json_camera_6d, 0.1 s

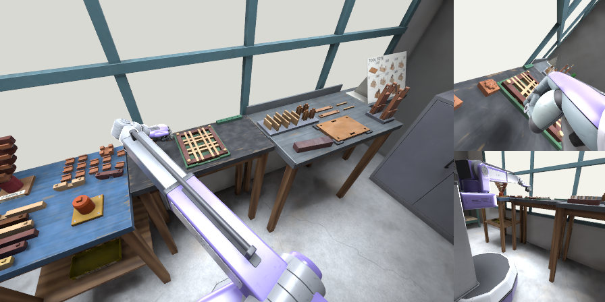R -291 -54 923, 20 54 82, 74 -63 24, 0, tips 22 45 80, 18 50 119, 6 36 87, -8 31 78, -19 32 71. Base. Camera 1487, 0 -73 -68
{"arm": {"position": [-0.291, -0.054, 0.923], "rotation": [-0.648, -0.554, 0.523, 0.736, -0.632, 0.243], "gripper": 0.000, "thumb": [0.022, 0.045, 0.080], "index": [0.018, 0.050, 0.119], "middle": [0.006, 0.036, 0.087], "ring": [-0.008, 0.031, 0.078], "little": [-0.019, 0.032, 0.071]}, "base": [0.000, 0.000, 0.000]}

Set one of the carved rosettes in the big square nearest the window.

{"arm": {"position": [-0.295, -0.062, 0.932], "rotation": [-0.805, -0.393, 0.444, 0.572, -0.713, 0.405], "gripper": 0.000, "thumb": [0.021, 0.045, 0.080], "index": [0.018, 0.050, 0.120], "middle": [0.006, 0.036, 0.087], "ring": [-0.008, 0.031, 0.078], "little": [-0.019, 0.033, 0.071]}, "base": [0.000, 0.000, 0.000]}
